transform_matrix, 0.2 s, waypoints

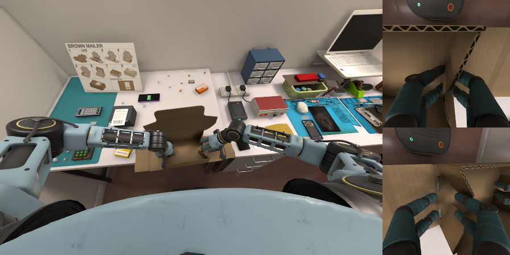R 355 -105 841, 5 45 -89, -7 89 44, 29, tips 18 -23 131, 19 22 131, -19 23 131, -19 -22 131. L 353 106 821, 15 0 -99, -6 100 -1, 0, tips 18 5 131, 19 -8 131, -19 -5 130, -19 9 131. Base. Camera 118 -6 1485, 49 -4 -87, -8 -100 0
right matrix: -0.996 -0.068 0.051 0.355 -0.039 0.894 0.446 -0.105 -0.076 0.442 -0.894 0.841; gripper: 0.029; thumb: 0.018 -0.023 0.131; index: 0.019 0.022 0.131; middle: -0.019 0.023 0.131; ring: -0.019 -0.022 0.131
left matrix: -0.987 -0.060 0.147 0.353 -0.060 0.998 0.003 0.106 -0.147 -0.006 -0.989 0.821; gripper: 0.000; thumb: 0.018 0.005 0.131; index: 0.019 -0.008 0.131; middle: -0.019 -0.005 0.130; ring: -0.019 0.009 0.131
base: 0.000 0.000 0.000

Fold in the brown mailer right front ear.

right matrix: -0.996 -0.069 0.064 0.318 -0.048 0.955 0.293 -0.079 -0.081 0.289 -0.954 0.831; gripper: 0.031; index: 0.019 0.024 0.131; ring: -0.019 -0.023 0.131
left matrix: -0.987 -0.061 0.151 0.352 -0.061 0.998 0.009 0.107 -0.151 0.000 -0.989 0.813; thumb: 0.019 -0.006 0.126; index: 0.019 0.009 0.123; middle: -0.019 0.008 0.123; ring: -0.019 -0.008 0.123
